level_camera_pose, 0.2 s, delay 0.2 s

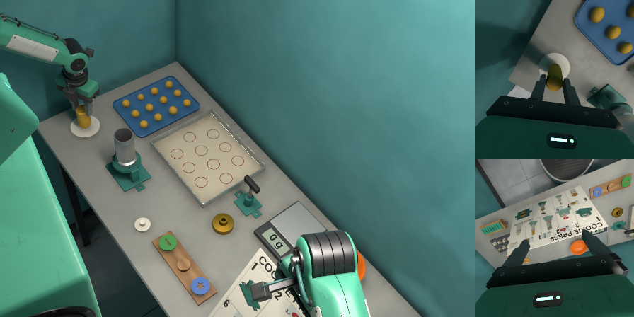R 189 884 333, 0 100 0, -49 0 87, 110. L -347 1198 1037, -1 100 -1, 91 0 -41, 35. Base. Camera 1281, 8 80 59, 100 -9 0
R547721333500600500451500587110 L413800509499600499591500459035 B500500500

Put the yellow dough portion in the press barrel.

L428783510500600499598500482033
